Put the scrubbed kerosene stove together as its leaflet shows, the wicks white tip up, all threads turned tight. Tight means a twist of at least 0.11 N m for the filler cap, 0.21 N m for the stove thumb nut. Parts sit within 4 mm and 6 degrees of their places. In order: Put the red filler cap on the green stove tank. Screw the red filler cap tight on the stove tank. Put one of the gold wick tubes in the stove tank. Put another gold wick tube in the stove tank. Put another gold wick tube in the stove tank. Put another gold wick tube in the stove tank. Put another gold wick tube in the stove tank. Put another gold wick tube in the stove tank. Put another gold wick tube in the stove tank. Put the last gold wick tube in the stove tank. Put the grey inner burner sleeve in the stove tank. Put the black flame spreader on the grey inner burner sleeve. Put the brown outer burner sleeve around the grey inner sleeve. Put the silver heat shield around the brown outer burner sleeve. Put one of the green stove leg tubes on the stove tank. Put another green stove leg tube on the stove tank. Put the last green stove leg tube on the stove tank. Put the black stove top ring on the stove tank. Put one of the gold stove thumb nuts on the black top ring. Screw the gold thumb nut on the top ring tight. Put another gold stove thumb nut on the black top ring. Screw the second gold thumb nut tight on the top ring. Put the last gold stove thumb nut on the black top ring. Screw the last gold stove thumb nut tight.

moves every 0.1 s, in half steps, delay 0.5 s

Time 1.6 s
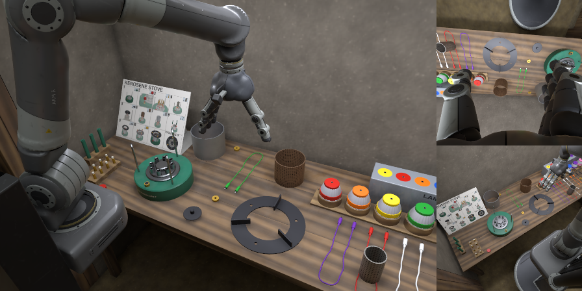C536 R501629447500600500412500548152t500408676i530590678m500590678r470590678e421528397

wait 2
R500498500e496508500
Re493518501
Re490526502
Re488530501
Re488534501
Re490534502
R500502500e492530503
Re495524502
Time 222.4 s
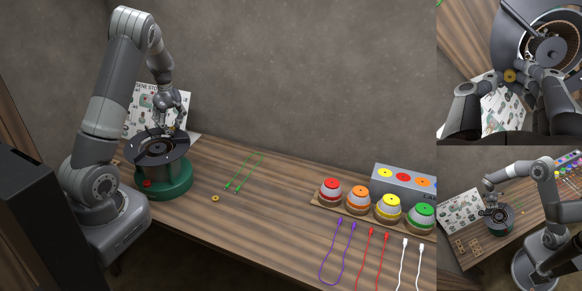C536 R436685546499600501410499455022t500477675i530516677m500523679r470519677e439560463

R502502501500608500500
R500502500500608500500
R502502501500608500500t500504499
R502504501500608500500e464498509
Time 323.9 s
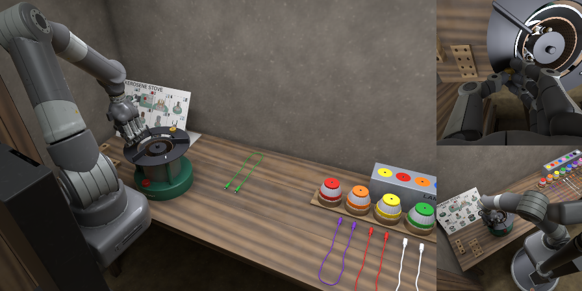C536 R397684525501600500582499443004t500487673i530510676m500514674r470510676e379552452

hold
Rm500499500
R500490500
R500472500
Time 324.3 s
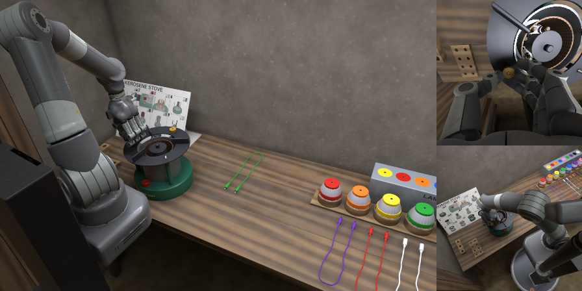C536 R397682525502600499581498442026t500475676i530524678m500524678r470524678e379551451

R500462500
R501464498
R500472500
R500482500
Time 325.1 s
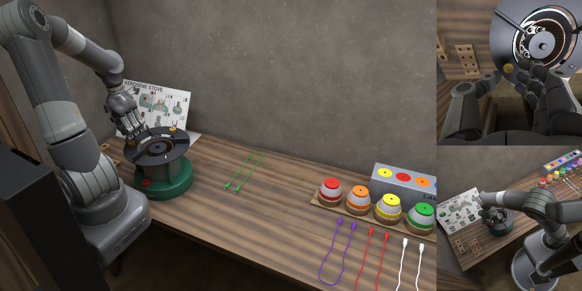C536 R397674525502600499581498441030t500472676i530525678m500526678r470525678e381548446

hold
B500500498
B500500492
B500500483
B500500475
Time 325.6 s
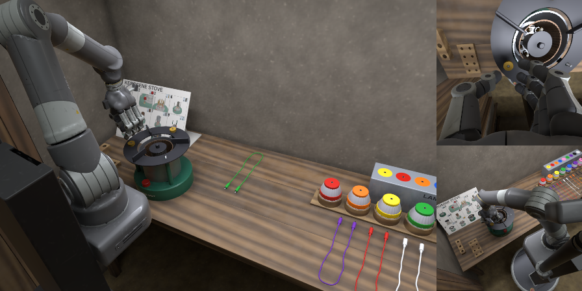C536 R397672525502600499581498441030t500472676i530525678m500526678r470525678e382547445

B500500467
B500500460
R503500499 B500500453
B500500446
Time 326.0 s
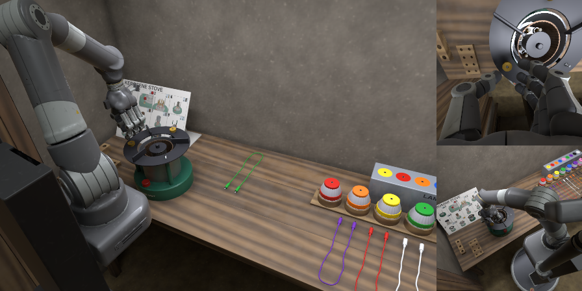C536 R399672525502600499580498440030t500472676i530525678m500525678r470525678e383547445

B500500440
B500500435
B501500431
B501500426
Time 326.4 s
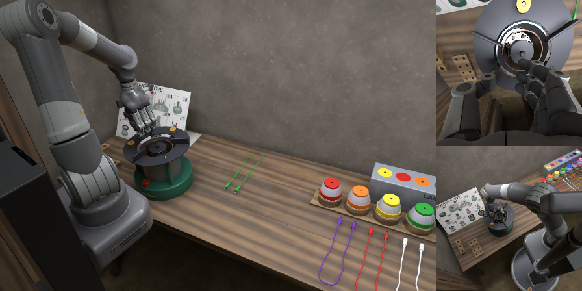C536 R410672525502600499574498433030t500472676i530525678m500525678r470525678e387547446

R503502499 B500500423
B500500420
B501500419
B501500418
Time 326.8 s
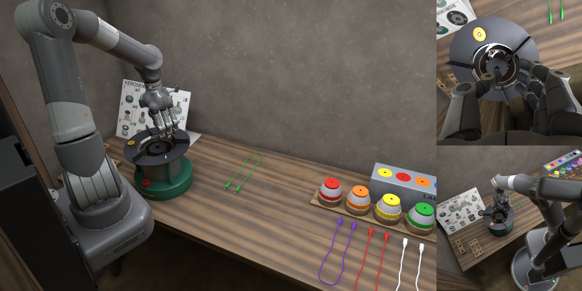C536 R433672520501600498561498421030t500472676i530525678m500525678r470525678e396547447

B500500418
B500500419
B501500421
B501500424
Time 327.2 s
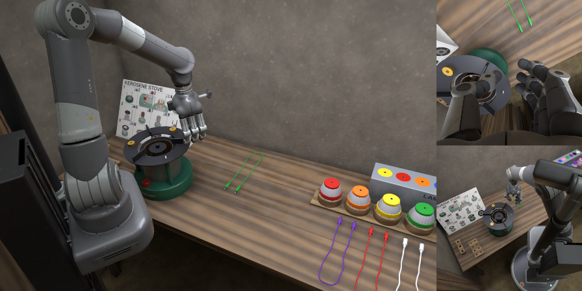C536 R464672506501600498538498408030t500472676i530525678m500525678r470525678e408547446

B500500427
B500500431
B501500435
B501500441
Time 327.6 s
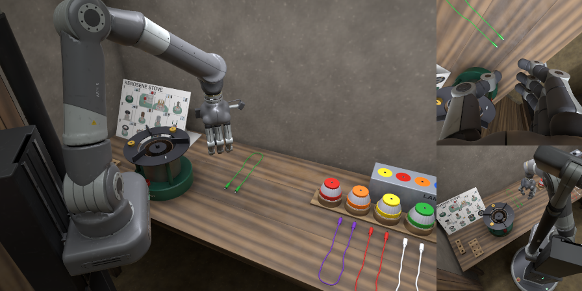C536 R486672489500600498517498402030t500472676i530525678m500525678r470525678e419547442

B500500447
R499500502 B500500454
B500500462
B500500469
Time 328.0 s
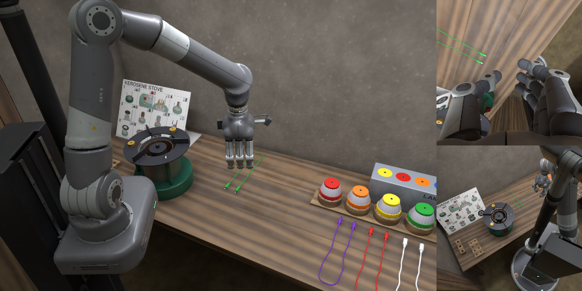C536 R506672464500600498492498400030t500472676i530525678m500525678r470525678e429547436

B500500476
R497500501 B501500484
B501500492
B504500498
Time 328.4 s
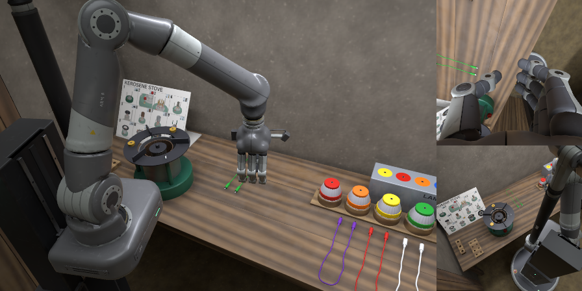C536 R515672447500600498477498403030t500472676i530525678m500525678r470525678e435547431

B513501500
B524501500
B536500497
B545500495
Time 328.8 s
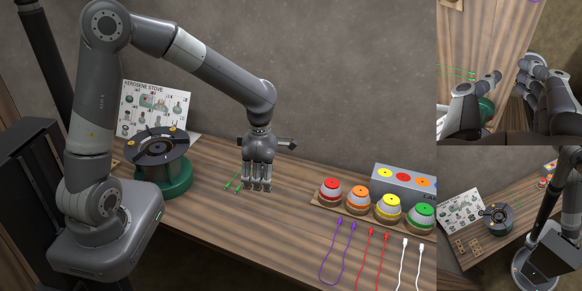C536 R518672439499600498471498404030t500472676i530525678m500525678r470525678e437547428

B553500497
B559500498
R502502501 B563500498
B565500498
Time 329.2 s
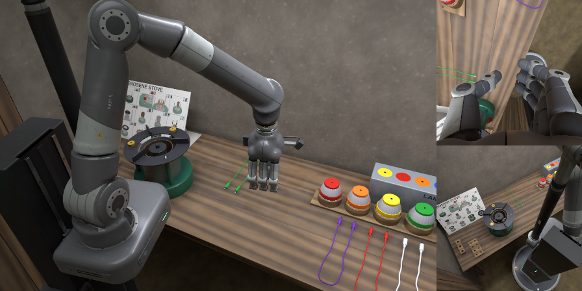C536 R522672439500600498471498404030t500472676i530525678m500525678r470525678e442547426

B565500498
B562500498
B557499498
B550499498
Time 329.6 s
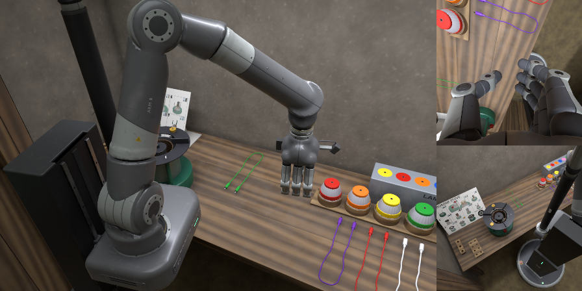C536 R544672432500600498471498404030t500472676i530525678m500525678r470525678e464547420

B542499500
B532500501
B522500501
B510500500
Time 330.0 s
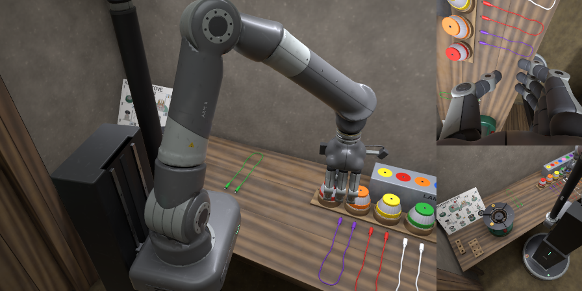C536 R572672424499600498471498404030t500472676i530525678m500525678r470525678e491547412

B502500503
B499500512
B499500523
B500500532
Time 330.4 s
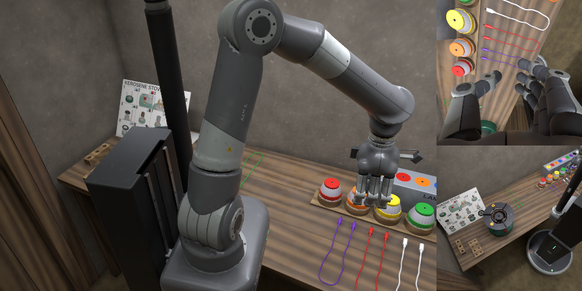C536 R591672418499600498470498404030t500472676i530525678m500525678r470525678e509548406

R499500502 B500500540
B500500547
B500500554
B500500560
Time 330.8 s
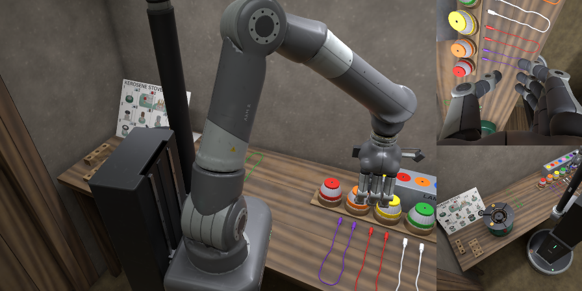C536 R591672419499600498472498404030t500472676i530525678m500525678r470525678e511548406

B500500566
R497500501 B500500571
B500500575
B500500578
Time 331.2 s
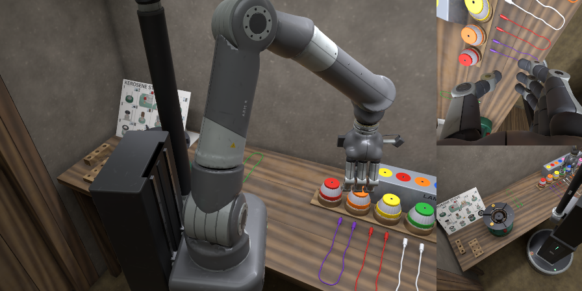C536 R585672434500600498485498401030t500472676i530525678m500525678r470525678e507547410

B500500580
B500500580
B500500580
B499500579
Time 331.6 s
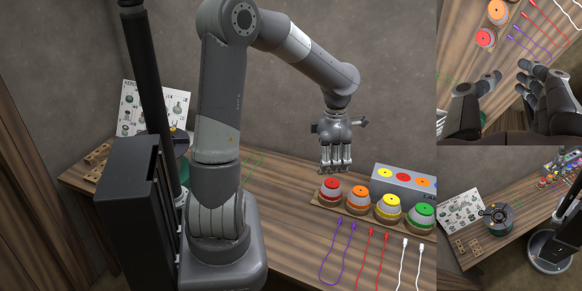C536 R572672454500600498502498400030t500472676i530525678m500525678r470525678e500547417

B499500577
B500500573
B500500568
B500500562
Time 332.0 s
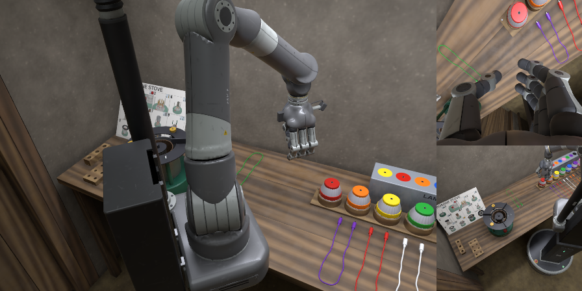C536 R548672478501600498529498404030t500472676i530525678m500525678r470525678e489547422

B500500556
B500500549
B500500541
R503502499 B500500532
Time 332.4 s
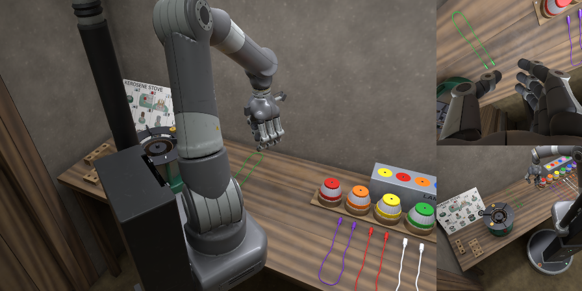C536 R522672493501600498551498414030t500472676i530525678m500525678r470525678e478547425

B500500524
B500500515
R503500499
hold
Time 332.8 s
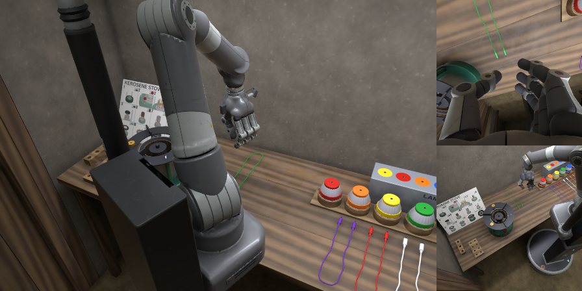C536 R504672499502600498563498422030t500472676i530525678m500525678r470525678e469547425

hold
hold
hold
hold
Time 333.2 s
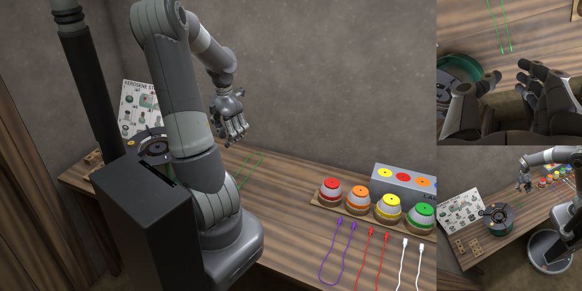C536 R494672501502600499569498427030t500472676i530525678m500525678r470525678e466547425

hold
hold
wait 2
R522496484500496500500t500492500i500508500m500508500r500509500
R546492467500488500500t500489500i500511500m500511500r500512500
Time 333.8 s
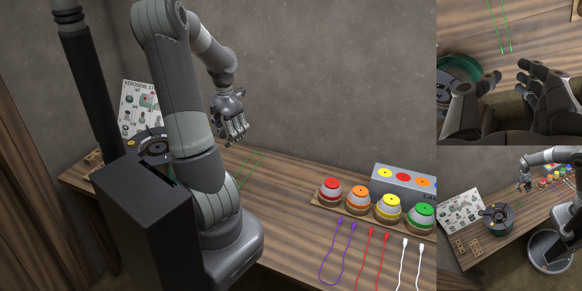C536 R495672501502600499569498427030t500472676i530525678m500525678r470525678e466547425

R569496452500480500500r500510500
R583504441500472500500
R584512440500464500500
R584516440500458500500
R584516440500458500500
R584516440498460499500
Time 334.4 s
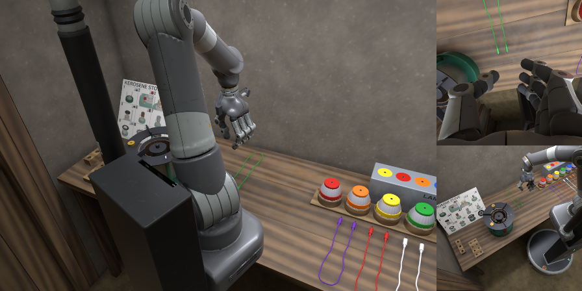C536 R502671496502600499573498432045t500465676i530533678m500533678r470534678e468546423

R584518440498460499500
R584520440500462500500
R584522440500464500500
R584522440499466497500
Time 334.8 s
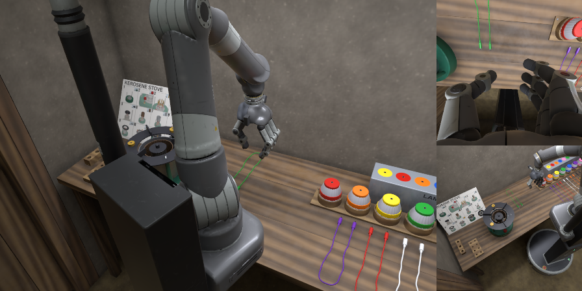C536 R520673483501600500589499455052t500461676i530536678m500536678r470537678e478543418

R583522441499466497500
R583520441500468500500
R584522440500468500500
R586522440500468500500e547516522
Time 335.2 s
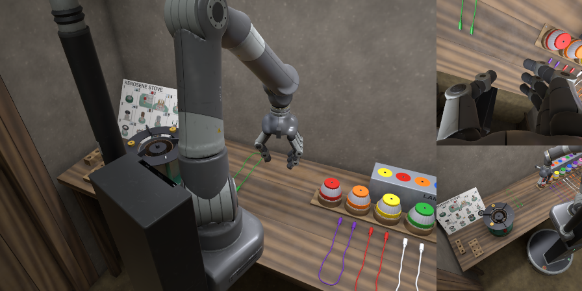C536 R537677472501600500598499480052t500461676i530536678m500536678r470537678e485543417

R583524441498468499500
R582524440499468497500
R583524441501468498500
R584524440500470500500
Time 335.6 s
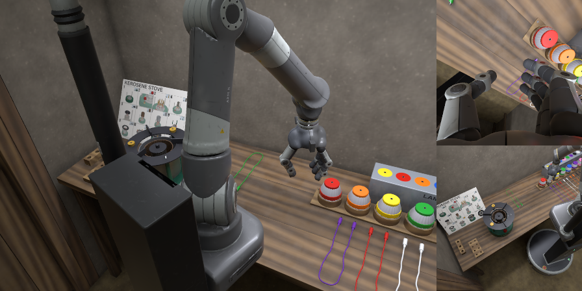C536 R558682457501600500600499508052t500461676i530536678m500536678r470537678e494544420

R583526441500470500500
R581526442501468498500
R582526440501468498500
R583526439499468497500
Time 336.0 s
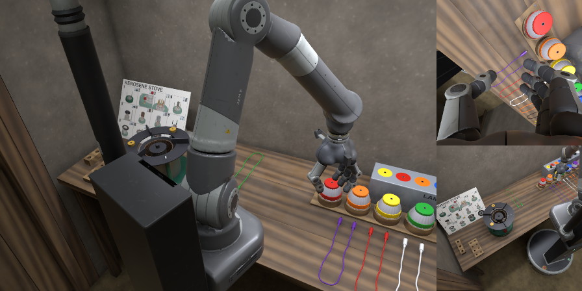C536 R576687444501600500595499532052t500461676i530536678m500536678r470537678e506548424

R583528441498468499500
R583528441500468500500
R582528440501468498500
R582528440501468498500e564542472
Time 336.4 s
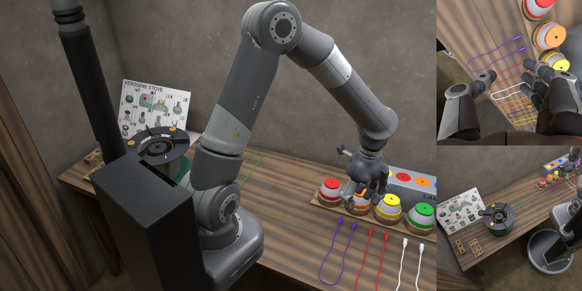C536 R595693431500600501584499554052t500461676i530536678m500536678r470537678e522554423

R581530442501466498500
R580532444501464498500
R581532442499462497500
R582532440499462497500
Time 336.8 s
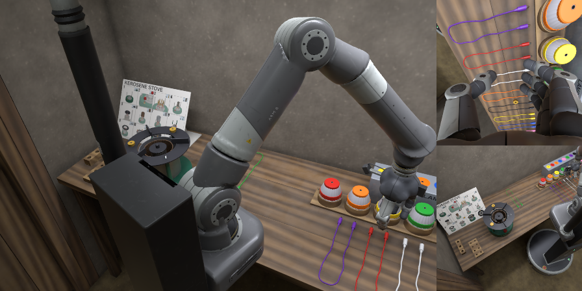C536 R613699418500600500568500573052t500461676i530536678m500536678r470537678e538562419

R581536442501460498500
R580538444501458498500
R577540445499460497500
R574542448499466497500
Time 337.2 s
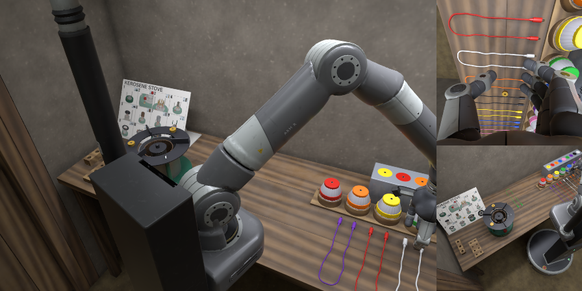C536 R629705407500600501550500587052t500461676i530536678m500536678r470537678e553573411

R562542457499474497500
R551542465501482498500
R532538480
R516534490499496497500
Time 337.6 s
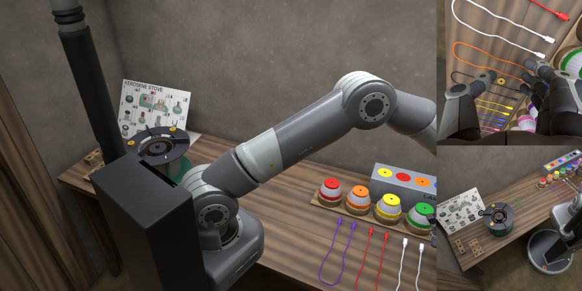C536 R649714393500600501517500599052t500461676i530536678m500536678r470537678e566587401

R505520498
R500510500
hold
hold
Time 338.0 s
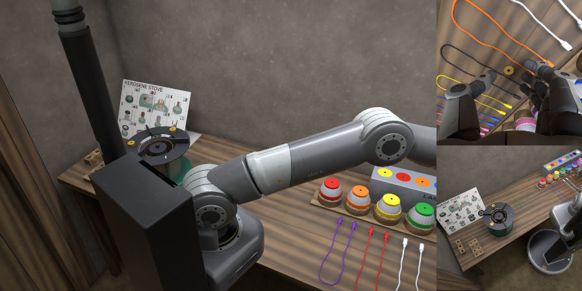C536 R662723384499600501499499600052t500461676i530536678m500536678r470537678e575605392

hold
hold
hold
hold
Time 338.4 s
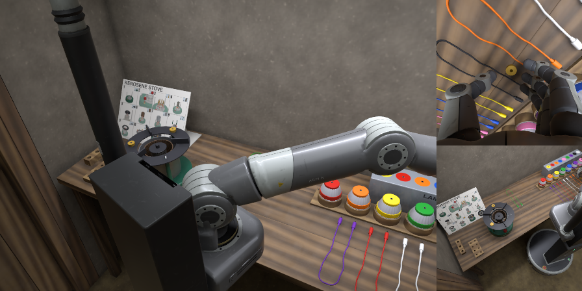C536 R663727383500600500498500600052t500461676i530536678m500536678r470537678e576610391

R499500502
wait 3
R502520505t500508500i500492500m500492500r500491500
R503540508t500512500i500489500m500488500r500488500
R502542505t500512500i500489500m500488500r500488500
R502528501500498500500t500511500i500490500m500494500r500494500
Rt500505500i500496500m500495500r500494500
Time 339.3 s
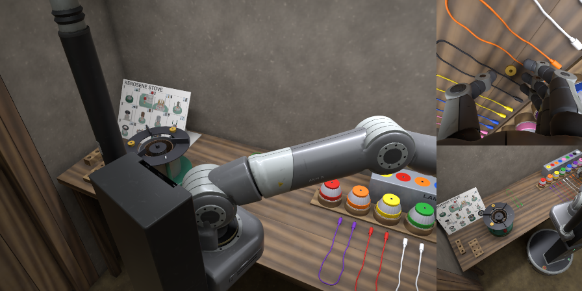C536 R663727383501600500498500600052t500461676i530536678m500536678r470537678e576610391

R500504500500500500500t500501500i500500501m500499500r500499500
Rt500502499i500501500m500498499r500498499
Rt500506498i500498499m500497499r500497499
Rt500509497i500496498m500495498r500496498
